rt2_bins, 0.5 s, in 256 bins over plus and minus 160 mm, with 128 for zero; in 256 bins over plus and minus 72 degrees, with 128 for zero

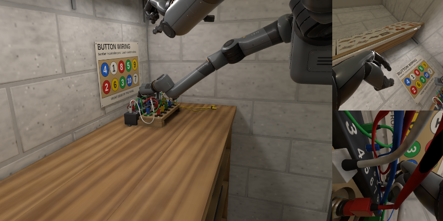R 818 -280 941, 32 -68 -66, 95 19 26, 0, tips 16 35 108, 25 56 110, 6 45 64, -14 43 56. L 539 125 1293, 71 -41 -57, -49 29 -82, 12, tips 17 -27 123, 25 -66 125, 6 -43 74, -13 -40 66. Base. Camera 153 840 1226, 42 -87 -27, -90 -43 -2

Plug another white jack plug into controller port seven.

0 126 129 123 128 128 128 254 128 129 127 128 126 127 128 128 128 128 128 128 128 128 128 128 128 128 223 128 128 128 128 128 128 128 128 128 128 128 128 128 128 128
